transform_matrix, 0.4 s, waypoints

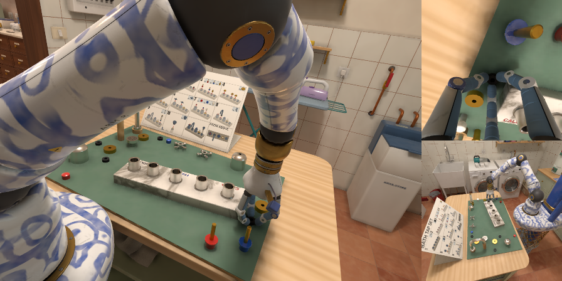R 416 -291 26, 0 0 -100, 6 100 0, 17, tips 0 -15 146, 16 9 146, -14 9 146. Base. Camera -48 -334 440, 84 33 -44, 42 -90 13
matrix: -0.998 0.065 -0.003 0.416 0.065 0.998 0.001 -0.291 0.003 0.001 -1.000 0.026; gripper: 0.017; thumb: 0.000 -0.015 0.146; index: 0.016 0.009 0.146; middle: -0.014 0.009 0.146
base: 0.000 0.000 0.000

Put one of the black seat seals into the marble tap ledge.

matrix: -0.998 0.065 -0.003 0.416 0.065 0.998 0.001 -0.289 0.003 0.001 -1.000 0.044; gripper: 0.002; thumb: 0.000 -0.012 0.145; index: 0.013 0.007 0.145; middle: -0.012 0.008 0.146
